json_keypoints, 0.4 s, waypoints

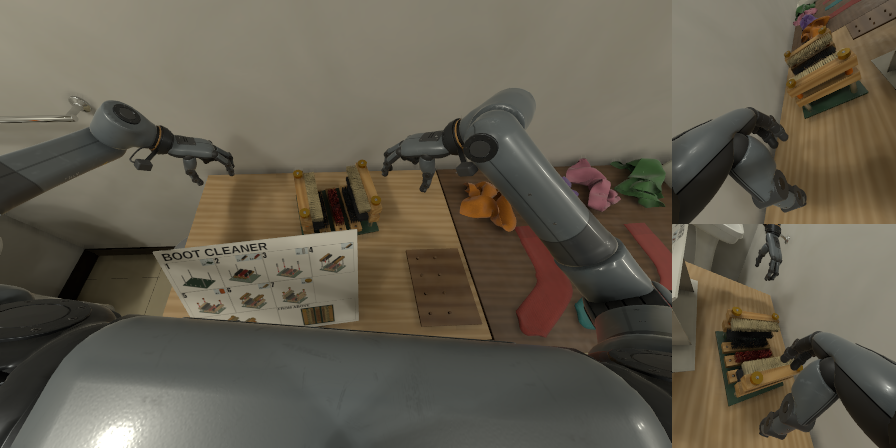R 499 -137 272, 0 0 -100, 53 85 0, 80, tips 17 -2 124, 28 95 124, 6 95 125, -13 40 67. L 542 386 193, -1 1 -100, -58 82 2, 70, tips 16 -3 123, 28 -90 124, 6 -90 124, -13 -41 67. Base. Head 4 60. Camera 116 5 693, 50 3 -87, 7 -100 0
{"right": {"points": [499.0, -137.5, 392.0, 472.9, -179.6, 271.8, 526.0, -94.6, 272.3], "thumb": [16.6, -1.7, 123.5], "index": [28.0, 95.2, 124.4], "middle": [5.6, 95.0, 124.5], "ring": [-13.1, 40.3, 66.9]}, "left": {"points": [543.0, 384.5, 313.3, 515.7, 422.7, 194.0, 567.6, 349.2, 192.6], "thumb": [16.5, -3.4, 123.5], "index": [27.5, -89.8, 124.4], "middle": [5.6, -89.9, 124.2], "ring": [-13.1, -40.7, 66.8]}, "base": [0.0, 0.0, 0.000], "head": [0.070, 1.048]}

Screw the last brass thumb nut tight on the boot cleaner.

{"right": {"points": [493.1, -162.3, 406.3, 466.7, -204.4, 286.2, 519.5, -119.7, 286.4], "thumb": [16.9, -1.4, 123.5], "index": [27.9, 95.3, 124.3], "middle": [5.6, 95.3, 124.6], "ring": [-13.3, 40.2, 67.0]}, "left": {"points": [543.2, 384.6, 313.1, 516.0, 422.7, 193.9, 567.6, 349.5, 192.4], "thumb": [16.6, -3.5, 123.5], "index": [27.1, -90.1, 124.4], "middle": [5.6, -90.1, 124.2], "ring": [-13.3, -40.7, 66.8]}, "base": [0.1, 0.0, 0.000]}
